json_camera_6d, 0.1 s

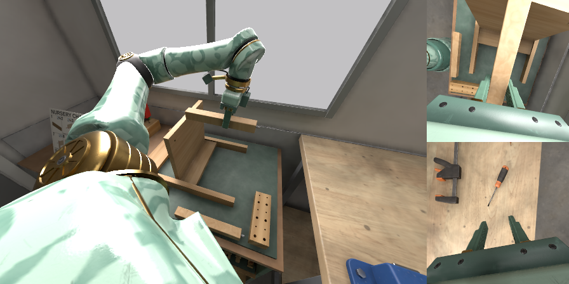R 659 202 178, 43 67 60, -2 67 -74, 46. L 48 -71 488, -13 69 71, 34 -64 69, 32. Base. Head 54 42. Camera 600, 0 -75 -67
{"right": {"position": [0.659, 0.202, 0.178], "rotation": [0.903, -0.303, -0.304, -0.023, 0.674, -0.738], "gripper": 0.046}, "left": {"position": [0.048, -0.071, 0.488], "rotation": [-0.931, -0.332, 0.150, 0.339, -0.640, 0.690], "gripper": 0.032}, "base": [0.000, 0.000, 0.000], "head": [0.950, 0.730]}

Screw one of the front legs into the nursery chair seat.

{"right": {"position": [0.659, 0.202, 0.178], "rotation": [0.903, -0.303, -0.304, -0.023, 0.674, -0.738], "gripper": 0.046}, "left": {"position": [0.048, -0.071, 0.488], "rotation": [-0.931, -0.333, 0.149, 0.339, -0.640, 0.689], "gripper": 0.000}, "base": [0.000, 0.000, 0.009], "head": [0.949, 0.729]}
